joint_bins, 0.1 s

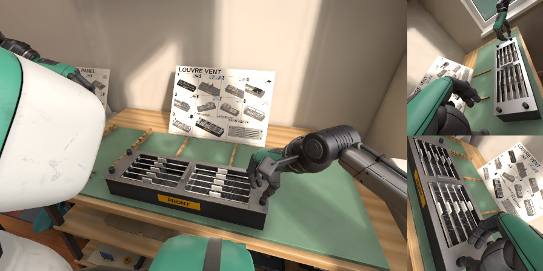R joints 88 105 -65 134 102 -57 -1, 408 -296 123, 3 2 -100, 85 53 4, 19, tips 14 29 124, 24 64 125, 6 64 125, -10 41 61, -21 39 57. L joints 104 61 -61 91 124 -82 -37, 513 201 267, 5 -20 -98, -26 94 -20, 46, tips 15 -16 124, 24 -77 125, 6 -77 126, -10 -40 66, -21 -39 59. Torso joints 178. Base. Camera 24 -216 499, 84 12 -52, 14 -99 -1

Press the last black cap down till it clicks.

126 128 126 128 126 130 128 51 128 128 128 128 128 128 128 128 128 128 128 128 128 128 129 128 128 128 128 128 128 128 121 128 128 128 128 128 128 128 128 128 128 128 128 128 128 128 128 128 128 128
